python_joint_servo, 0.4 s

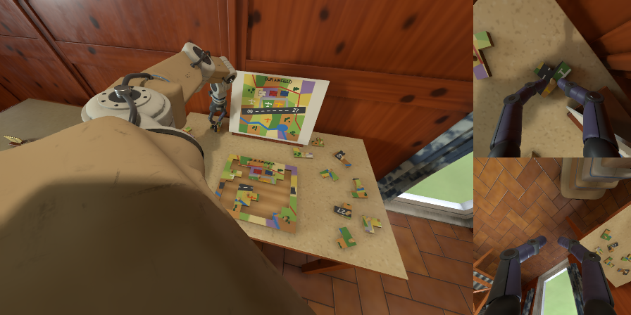R joints 142 50 -121 121 -84 32 64, 321 -341 318, 0 0 -100, 0 100 0, 18, tips 0 -17 146, 0 17 147. L joints 83 60 -126 38 -57 14 -95, 323 727 56, -4 26 -96, 99 11 -1, 17, tips 0 17 146, 0 -16 146. Torso joints 531. Base. Head 59 51. Camera 58 67 614, 32 54 -78, 86 -51 0
right.servo_j([2.485, 0.868, -2.111, 2.104, -1.460, 0.561, 1.113])
right.gripper.move(0.018)
right.move_thumb(0.000, -0.017, 0.146)
right.move_index(0.000, 0.017, 0.147)
left.servo_j([1.450, 1.039, -2.197, 0.657, -0.986, 0.247, -1.659])
left.gripper.move(0.017)
left.move_thumb(0.000, 0.017, 0.146)
left.move_index(0.000, -0.016, 0.146)
torso.move(0.531)
base.move(0.000, 0.000, 0.000)
head.move(1.037, 0.895)

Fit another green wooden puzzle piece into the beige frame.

right.servo_j([2.484, 0.867, -2.111, 2.102, -1.460, 0.562, 1.113])
right.move_thumb(0.000, -0.018, 0.146)
left.servo_j([1.439, 1.036, -2.193, 0.658, -0.969, 0.237, -1.651])
left.move_index(0.000, -0.017, 0.146)
